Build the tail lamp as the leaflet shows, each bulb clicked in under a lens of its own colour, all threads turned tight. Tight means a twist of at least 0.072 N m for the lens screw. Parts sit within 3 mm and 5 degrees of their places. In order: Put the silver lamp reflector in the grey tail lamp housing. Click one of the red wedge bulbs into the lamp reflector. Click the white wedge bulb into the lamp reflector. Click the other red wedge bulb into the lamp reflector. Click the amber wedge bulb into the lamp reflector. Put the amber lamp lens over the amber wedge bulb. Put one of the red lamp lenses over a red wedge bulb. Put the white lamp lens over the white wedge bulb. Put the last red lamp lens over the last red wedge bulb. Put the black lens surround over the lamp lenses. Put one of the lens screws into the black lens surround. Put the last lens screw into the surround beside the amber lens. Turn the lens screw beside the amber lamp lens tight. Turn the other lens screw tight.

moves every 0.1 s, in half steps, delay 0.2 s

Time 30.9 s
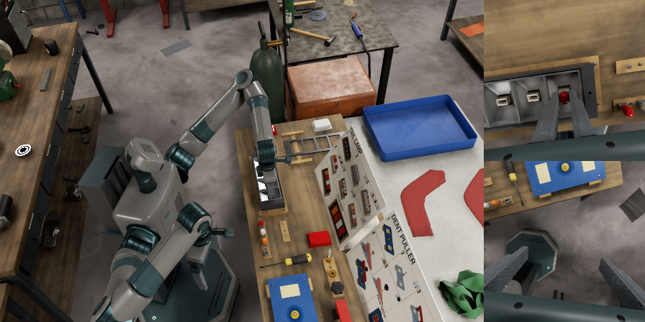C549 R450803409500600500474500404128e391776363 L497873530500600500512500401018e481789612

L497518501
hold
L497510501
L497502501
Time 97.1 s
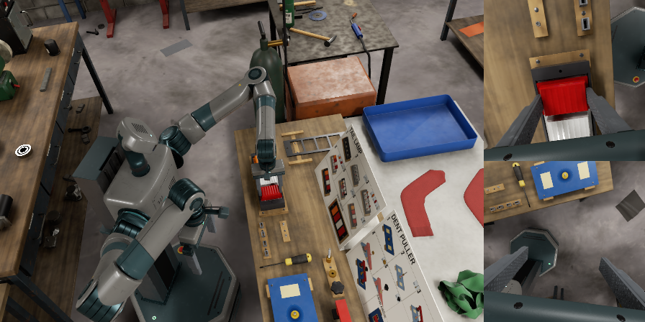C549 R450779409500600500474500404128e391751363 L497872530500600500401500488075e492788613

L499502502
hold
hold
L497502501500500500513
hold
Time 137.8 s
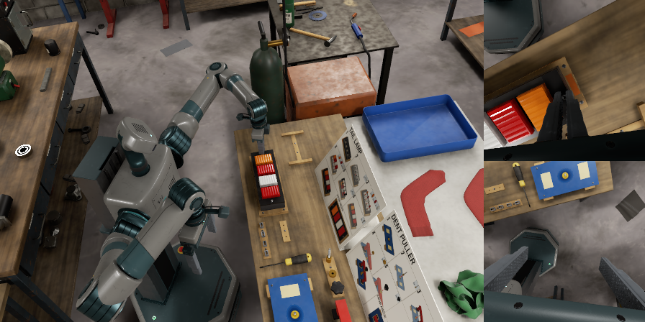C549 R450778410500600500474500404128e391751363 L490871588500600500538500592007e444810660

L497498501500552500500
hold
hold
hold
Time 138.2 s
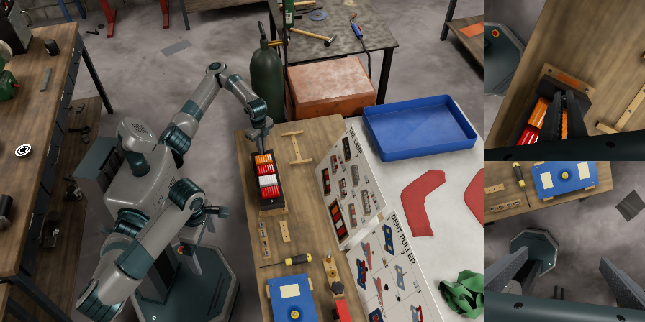C549 R450778409500600500474500404128e391751363 L490871588500600499574500567007e444810660

L497498501500500500510
L497498501500500500506
L498498499500498500500
L498490499500478500500
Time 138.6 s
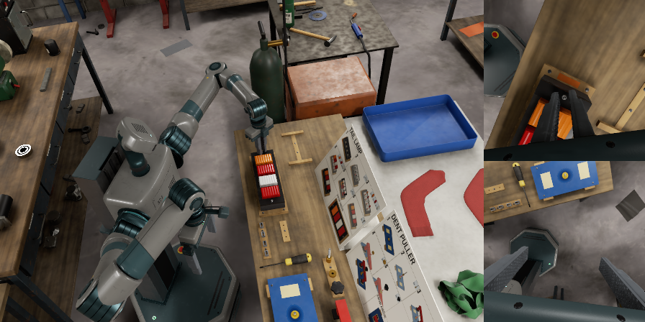C549 R450778410500600500474500404128e391751363 L490871589500600499574500567013e444810661

L498480499500452500500
L498480499500418500500
L496486499500392500500
L496494499499374502500
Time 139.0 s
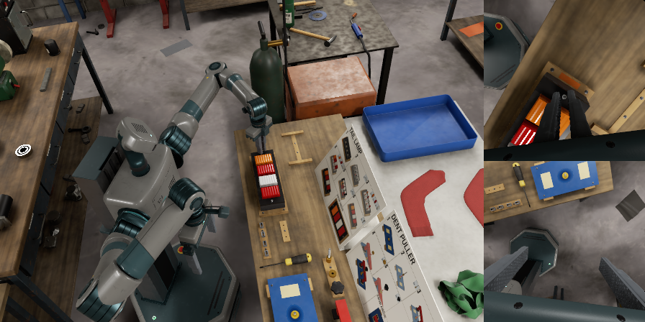C549 R450778410500600500474500404128e391751363 L490869589500600499555500584013e444810660

L496498499499366502500
L498498499500364500500
L498498499502364501500e506492496
L498498499500366500500
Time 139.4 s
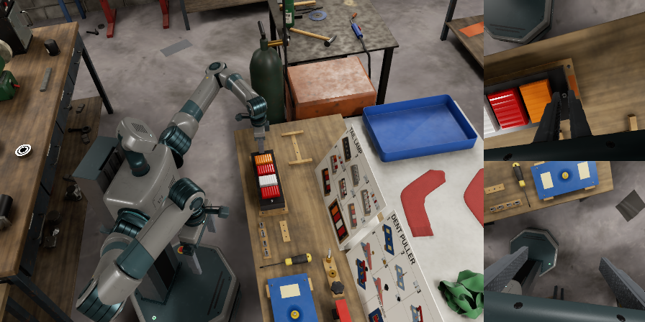C549 R450778410500600500474500404128e391751363 L490868589500600499477501597013e444810660

L499498497500366500500
L496498499500364500500
L496498499499364502500
L498498499499364502500e501492498
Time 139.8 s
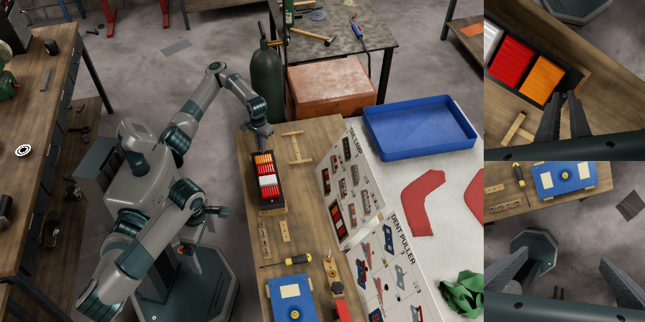C549 R450778410500600500474500404128e391751363 L490868588500600500412501548013e445810660

L498498499500364500500
L498498499500366500500
L498498499500366500500
L498498499499364502500
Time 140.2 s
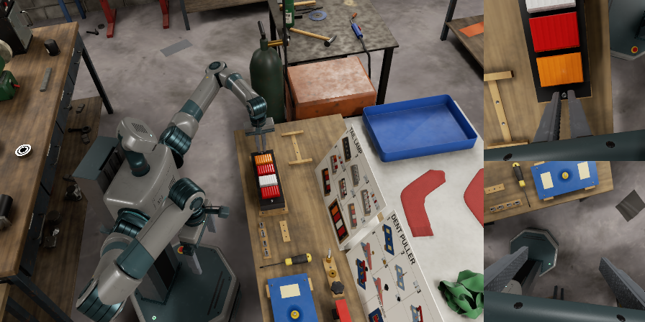C549 R450778410500600500474500404128e391752364 L490868588500600499406500466013e444809660

L498498499499364502500
L498498499499364502500
L498498499500366500500
L498498499500366500500e501494498
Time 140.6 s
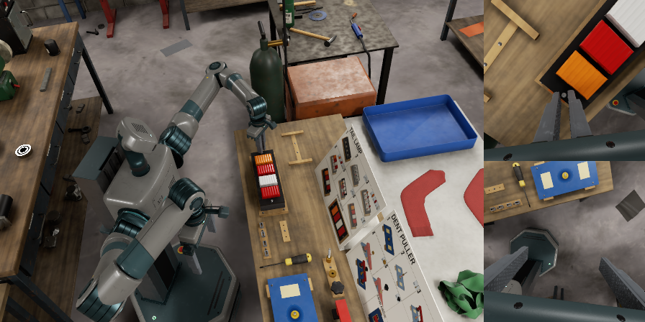C549 R450778410500600500474500404128e391752364 L490868588500600499463499407013e445809660

L498498499500364500500
L498498499500364500500
L496498499499364502500
L498498499499366502500
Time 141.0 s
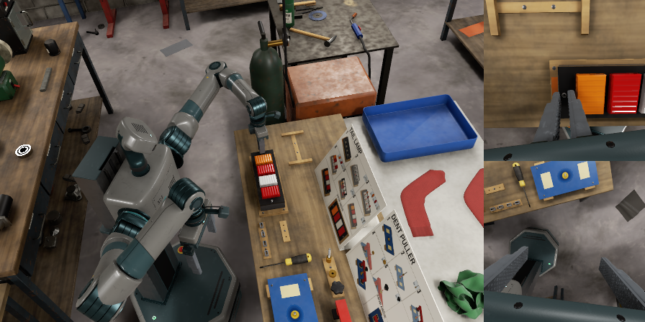C549 R450778410500600500474500404128e391752364 L490868588500600500545500411013e445809660

L498506499500380500500
L498516499500402500500
L496518499500436500500
hold
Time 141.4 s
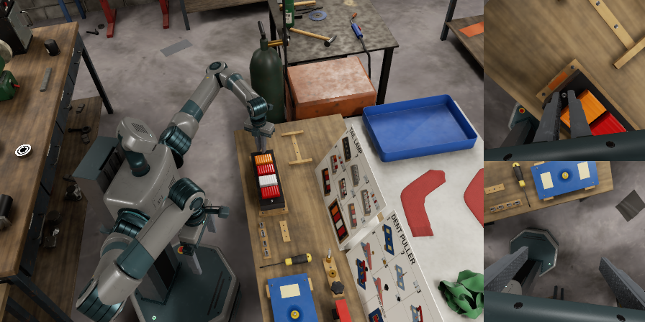C549 R450778410500600500474500404128e391752364 L490869588500600500594500466013e445810660

hold
L498498499
hold
L498498499500500500487
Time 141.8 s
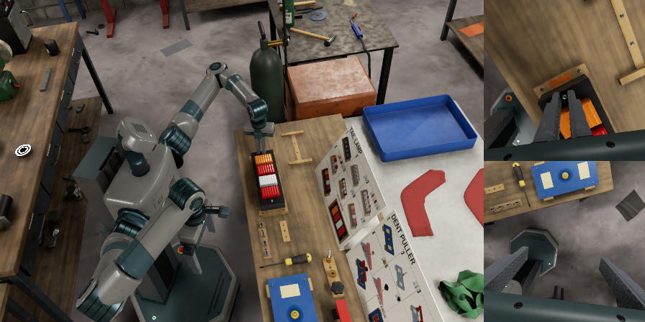C549 R450778410500600500474500404128e391752364 L490871588500600500598500479013e445810660

hold
hold
L497498501501532498500e498494499
L497498501501580498500
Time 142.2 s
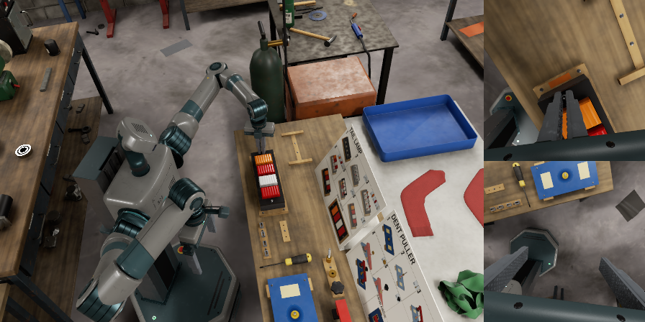C549 R450778410500600500474500404128e391752364 L490871588500600500598500479007e445810660

L499498502500616500500
L499498502500630500500
L500498500500634500500
L500498500501636498500
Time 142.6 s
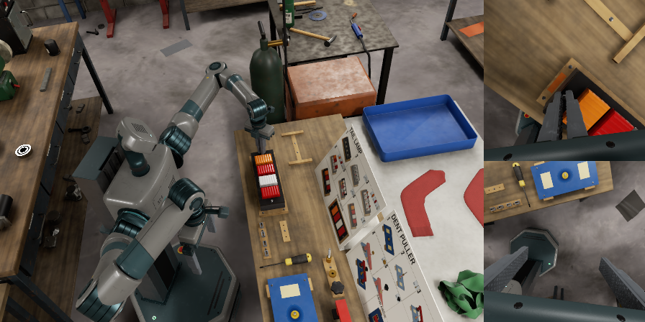C549 R450778409500600500474500404128e391751363 L490871588500600499569500428007e444810660

L500498500501636498500e503496497
L500498500501636498500
L500498500501636498500
L500498500501636498500
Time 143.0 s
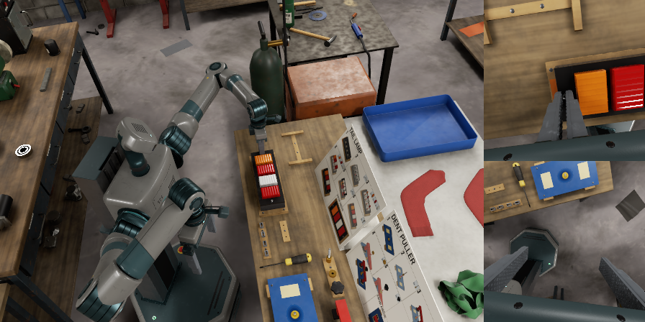C549 R450778410500600500474500404128e391752364 L490871589500600500492499400007e445810660

L500498500501634498500
L498498499501634498500e498492499
L498498499499636497500
L498498499499636497500
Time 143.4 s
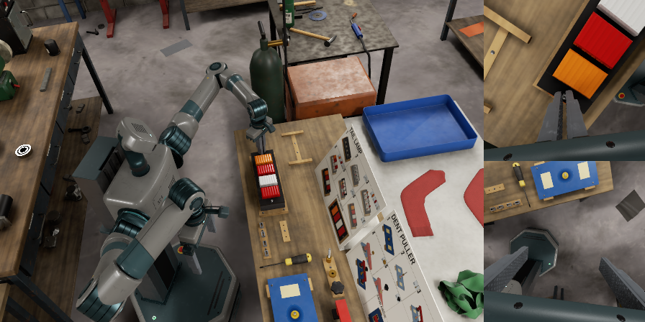C549 R450778410500600500474500404128e391752364 L490871589500600500420500440007e445810660

L498498499501636498500
L498498499501636498500
L498498499501636498500
L498498499500636500500
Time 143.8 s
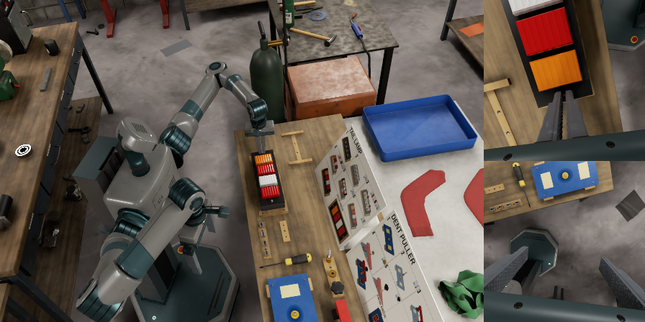C549 R450778410500600500474500404128e391751364 L490871589500600500402500521007e444810660

L498498499500636500500
L498498499501634498500
L498498499501634498500e501494496
L498498499501636498500
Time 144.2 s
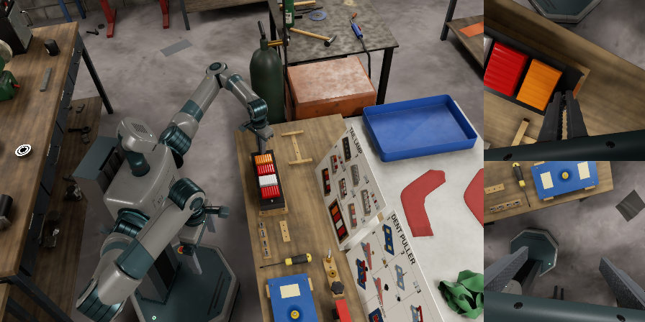C549 R450778410500600500474500404128e391751363 L490871589500600500451500587007e445810660

L498498499500636500500
L498498499500636500500
L497498501500636500500
L499498502500610500500
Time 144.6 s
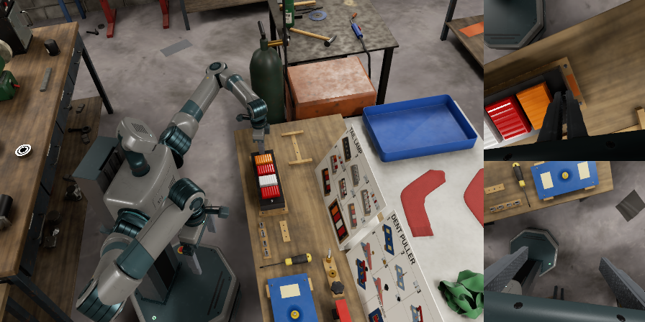C549 R450778409500600500474500404128e391752364 L490871588500600500532500595007e445810660

L499498502500564500500
L499498502500526500500
hold
hold
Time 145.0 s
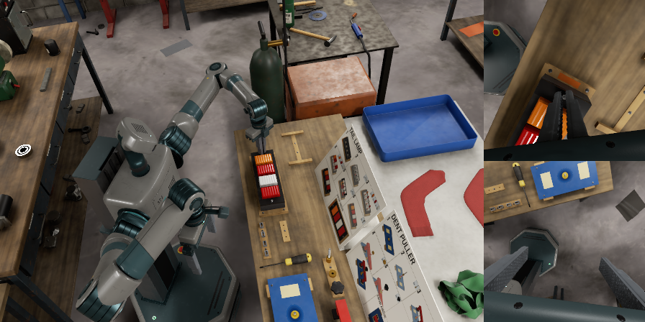C549 R450778409500600500474500404128e391752364 L490871588500600499574500568007e445810660

hold
L499498502501498498510
L499498502501498498506
hold
hold
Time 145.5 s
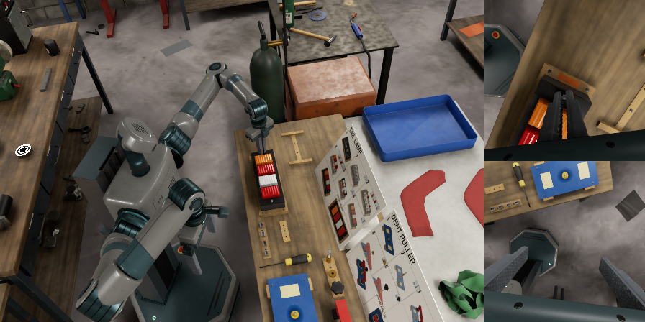C549 R450778409500600500474500404128e391752364 L490871589500600500574500567015e444811660

L498492499500486500500
L498482499500462500500
L496478499500430500500e504486495
L496484499500398500500
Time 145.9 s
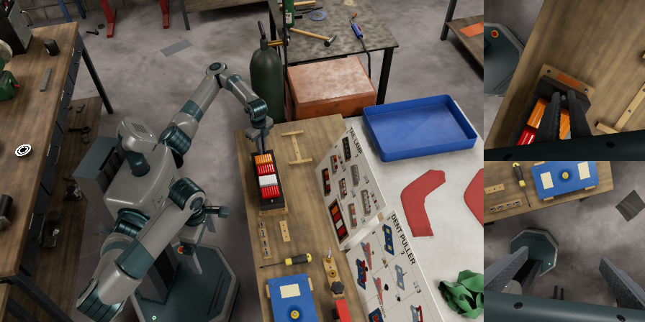C549 R450778410500600500474500404128e391752364 L490871589500600499570500571013e444810660

L496492499500376500500
L496498499499368502500
L496498499499366502500
L498498499500364500500
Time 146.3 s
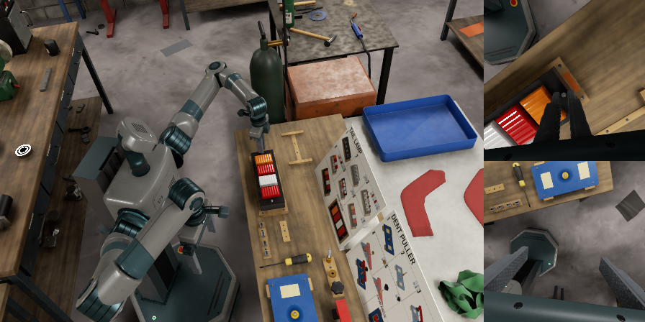C549 R450778410500600500474500404128e391751363 L490868589501600500514500599013e444809660

L498498499500364500500
L498498499500364500500e503496497
L498498499500364500500
L498498499500364500500
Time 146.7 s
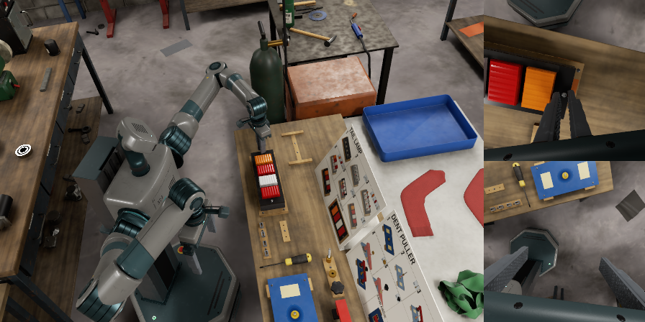C549 R450778410500600500474500404128e391751363 L490868589500600500436501577013e445810660

L496498499500366500500
L498498499500366500500e500494500
L498498499499364502500
L498498499499364502500
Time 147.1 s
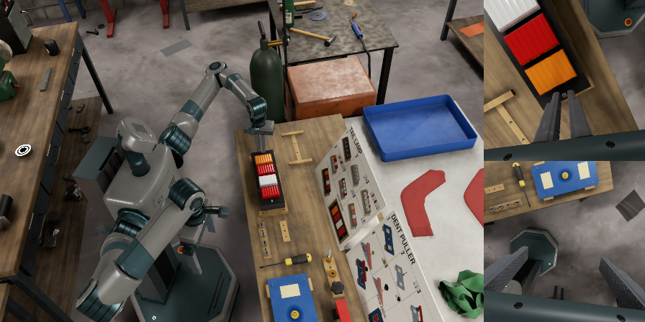C549 R450778410500600500474500404128e391752363 L490868589501600500400501503013e445809660

L498498499499364502500
L498498499500366500500
L498498499500366500500
L496498499500364500500e501494498
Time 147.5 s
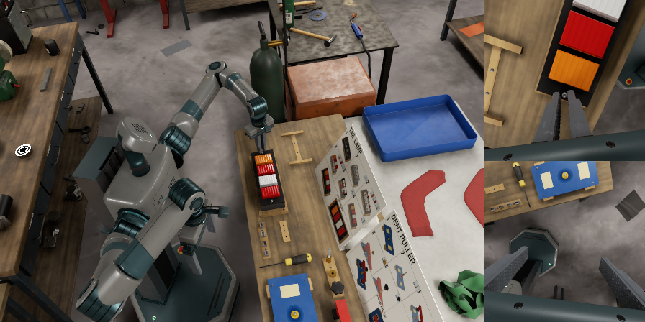C549 R450778410500600500474500404128e391752364 L490868589500600500432500427013e445809660

L498498499500364500500
L498496499500364500500
L498498499500364500500
L498498499500364500500
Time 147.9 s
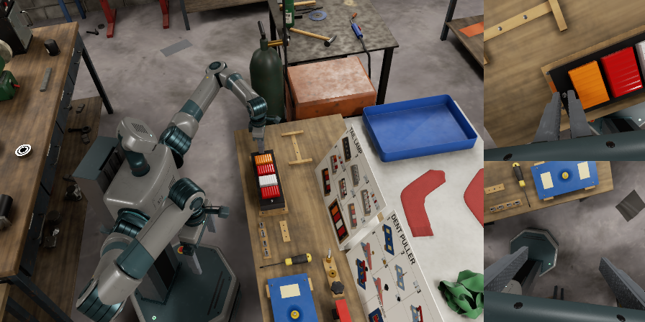C549 R450778410500600500474500404128e391752364 L490868589500600500510500400013e445809660

L498498499500366500500
L498502499498376499500e498498499
L498514499498396499500
L498518499498424499500
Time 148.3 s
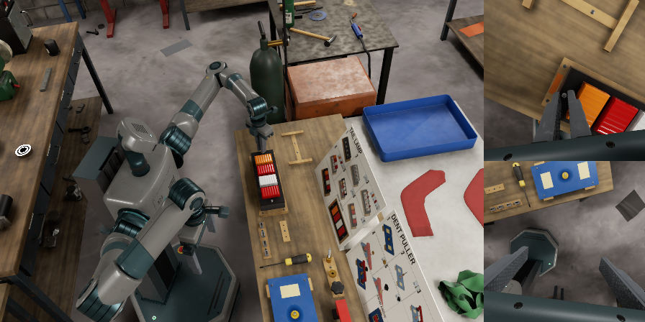C549 R450778410500600500474500404128e391752364 L490868589500600500581500441013e445809660

L496514499500458500500
L498504499
hold
hold
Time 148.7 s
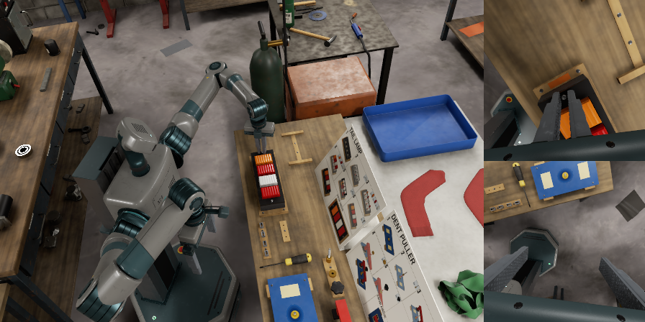C549 R450778410500600500474500404128e391752364 L490871589500600500598500480013e445809660

hold
L498498499500500500487
L498498499500508500500
L498498499500548500500
L496498499500592500500
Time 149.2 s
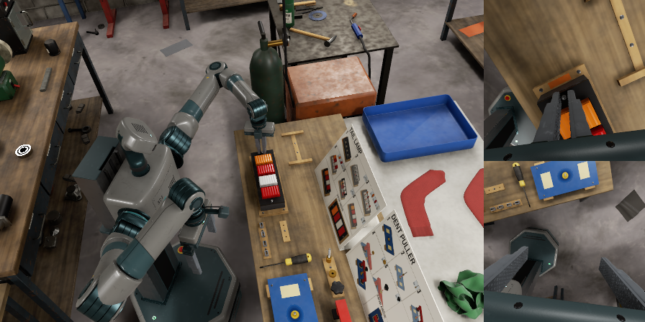C549 R450778410500600500474500404128e391752364 L490871589500600500598500480007e445809660

L496498499500622500500
L496498499500632500500
L496498499500636500500e501492498
L496498499500636500500
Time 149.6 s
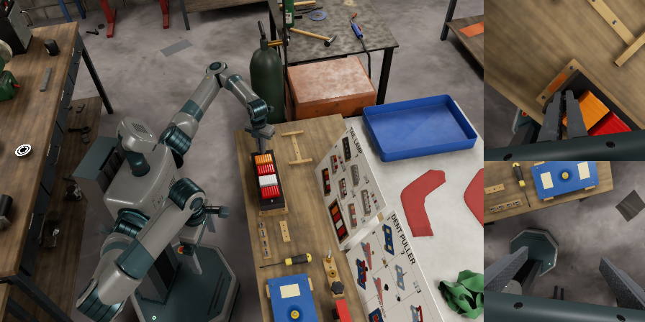C549 R451778410500600500474500404128e391752364 L490871589500600500573500431007e445810660

L496498499500636500500
L496498499500636500500
L496498499500636500500
L496498499500636500500
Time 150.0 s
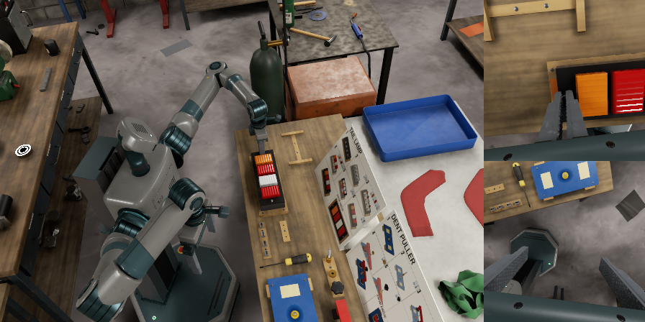C549 R450778410500600500474500404128e391751363 L490871589500600500496500400007e445809660

L496498499500634500500
L496498499500634500500
L496498499500636500500e500496500
L496498499500636500500
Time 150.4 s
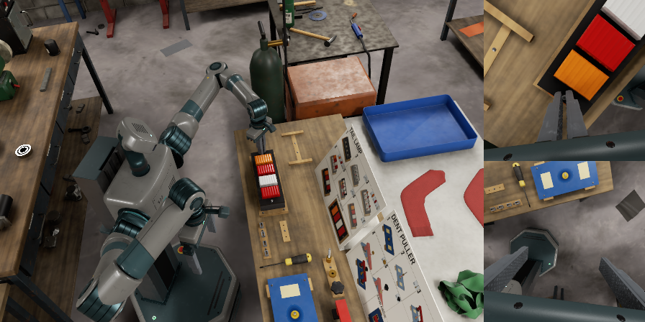C549 R450778410500600500474500404128e391751363 L490871588500600500423500436007e445810660

L496498499500636500500
L496498499500636500500
L496498499500636500500
L498498499498636499500
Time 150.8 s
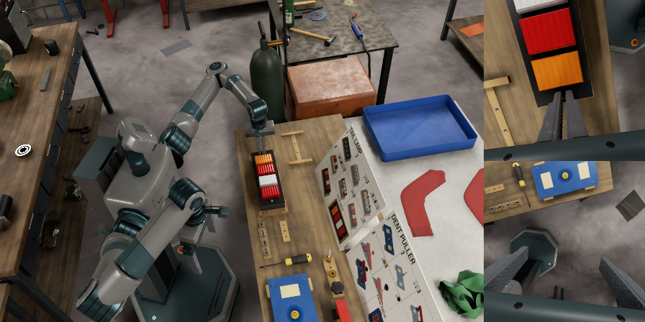C549 R450778410500600500474500404128e391751363 L490871588500600500401500516007e445810660

L498498499498634499500e496496501
L498498499498634499500
L498498499501636498500
L498498499501636498500
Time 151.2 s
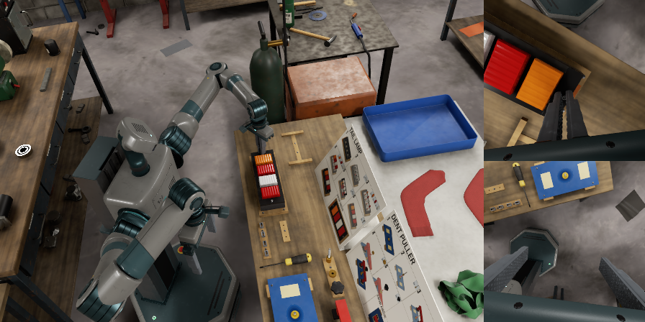C549 R450778410500600500474500404128e391752364 L490871588500600500446500584007e445810660

L498498499501636498500
L498498499500636500500
L499498502500632500500
L499498502500598500500
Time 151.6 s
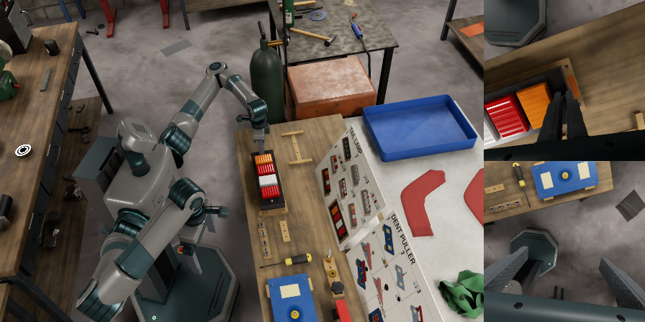C549 R450778410500600500474500404128e391752364 L490871589500600500528500596007e445810660

L500498500500552500500
hold
hold
hold
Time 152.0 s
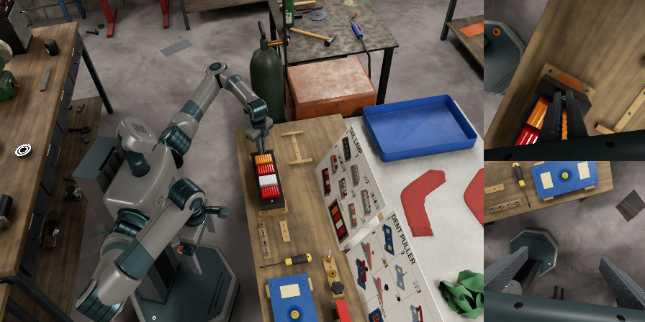C549 R450778409500600500474500404128e391752364 L490871589500600500573500568007e445810660

L500498500500498500510
L500498500500498500506
hold
hold
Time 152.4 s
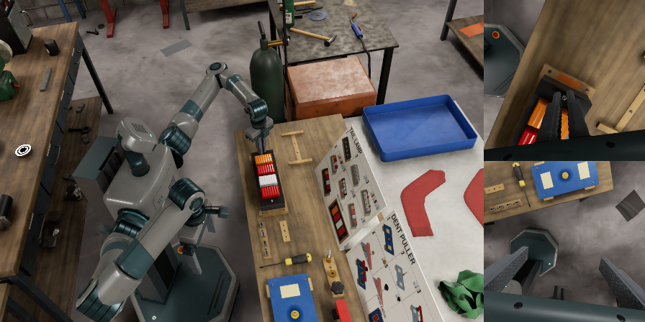C549 R450778410500600500474500404128e391752364 L490871589500600500573500568014e445810660

hold
L496488501501480498500
L496478499501454498500e501490498
L496476499500418500500e503490499
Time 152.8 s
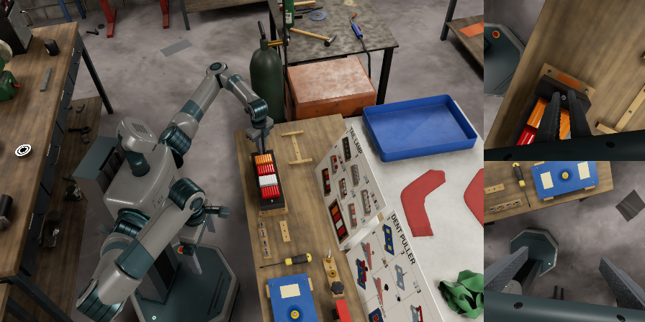C549 R450778410500600500474500404128e391752364 L490871589500600500571500570013e445810660

L496482499500390500500e501486498
L496492499500372500500
L498496499500366500500
L498498499500364500500
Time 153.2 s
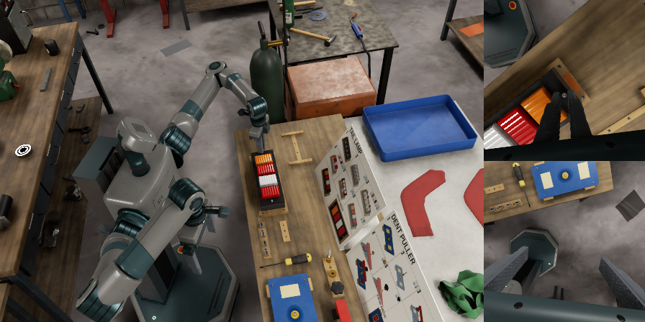C549 R450778410500600500474500404128e391752364 L490868589500600500518500598013e445809660

L498498499500364500500
L498498499500364500500
L496498499500364500500
L498498499500364500500
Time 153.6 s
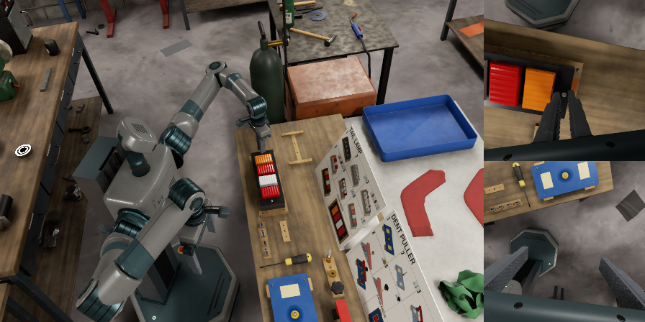C549 R450778410500600500474500404128e391752364 L490868589500600500438500579013e445809660

L498498499500364500500e500494500
L498498499500364500500
L498496499500364500500
L496498499499364502500
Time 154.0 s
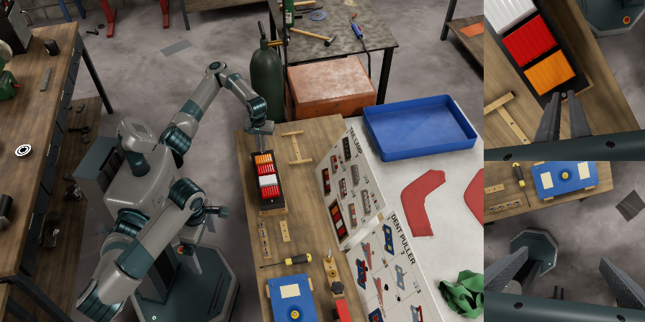C549 R450778410500600500474500404128e391751364 L490868589500600500400500505013e445809660

L498498499500364500500
L498498499500364500500
L498498499500364500500e501492498
L498498499500364500500
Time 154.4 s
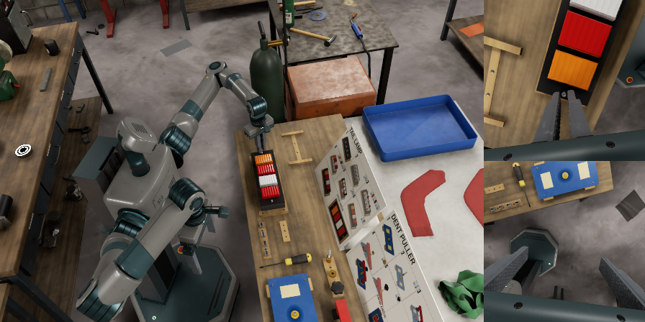C549 R450778410500600500474500404128e391752364 L490868589500600500430500428013e445809660

L498498499500364500500
L498498499500364500500
L498498499498364499500
L498498499498364499500
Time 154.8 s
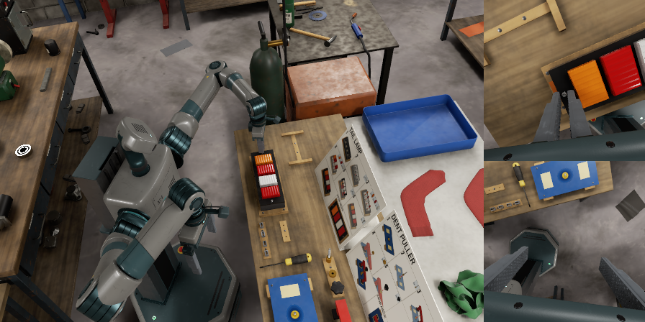C549 R450778410500600500474500404128e391752364 L490868588500600500508500400013e445808660

L496498499500364500506
L496498499499364502500e500494500
L498498499500366500500
L500498500500402500500
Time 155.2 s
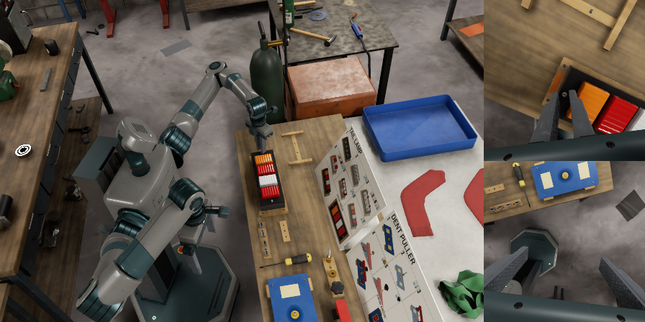C549 R450778410500600500474500404128e391752364 L490868588500600500580500440019e445809660

L498498499500448500500
hold
hold
hold
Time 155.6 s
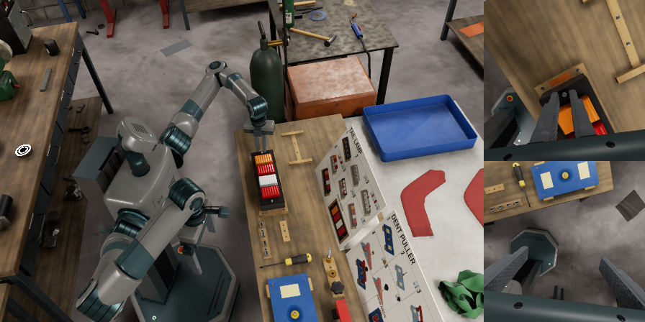C549 R450778410500600500474500404128e391752364 L490868588500600500598500480019e445808660

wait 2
L498498499500500500481
L497500501
L494508500
L491516501
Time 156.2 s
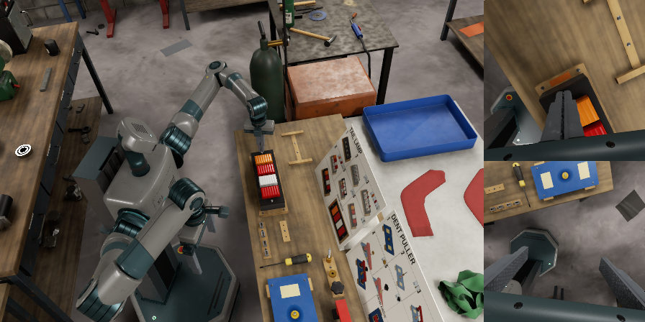C549 R450778410500600500474500404128e391752364 L490868588500600500598500480000e445808660

L491520501
L496518501501508498500
L499512502501546498500
L499510502500590500500
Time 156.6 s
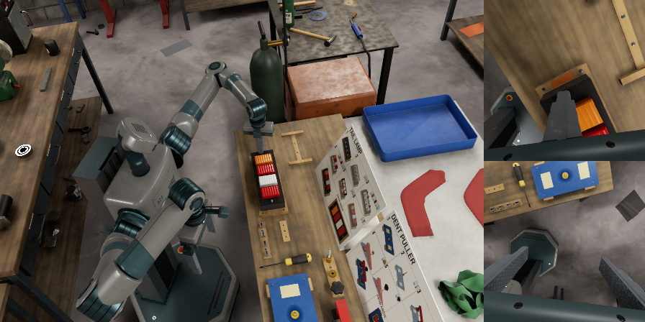C549 R450778410500600500474500404128e391751364 L489871589500600500598500478000e444810661

L501510503499622502500
L501510503499634502500
L502510501500638500500
L502510501500638500500e498496499
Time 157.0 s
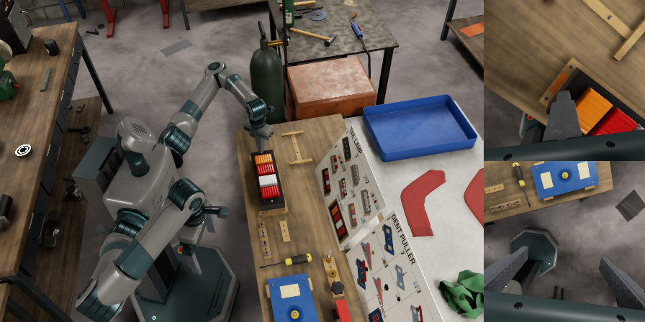C549 R450779409500600500474500404128e392752364 L489871589500600500565500424000e444810661

L503510499500636500500
L501510498500636500500
L501510498500636500500
L501510496500638500500
